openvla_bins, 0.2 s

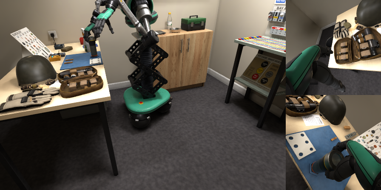R -444 -476 1439, 5 86 50, -73 38 -57, 52, tips 15 13 124, 24 81 125, 6 81 125, -10 42 56, -22 41 51. L -230 -371 998, 5 87 50, 69 -39 61, 96, tips 15 12 123, 21 -106 124, 4 -106 125, -12 -107 122, -28 -104 102. Base. Camera 1207, -5 -86 -51

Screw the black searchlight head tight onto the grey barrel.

128 129 127 133 199 168 100 128 128 128 128 128 128 128 128 128 128 128 128 128 128 128 128 128 128 128 128 128 255 128 128 128 128 128 128 128 128 128 128 128 128 128 128 128 128 128 128
